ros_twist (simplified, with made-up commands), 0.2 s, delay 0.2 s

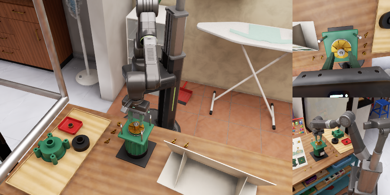R 302 514 228, 0 0 -100, 70 -71 0, 41. Base. Camera 552 1203 1037, -29 -68 -67, -92 38 2

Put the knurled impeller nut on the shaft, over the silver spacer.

twist: {linear: {x: 0.029, y: -0.213, z: 0.034}, angular: {x: 0.00, y: 0.00, z: 0.00}}
gripper: {position: 0.044}
cmd_vel: {linear: {x: 0.000, y: 0.000}, angular: {z: 0.00}}
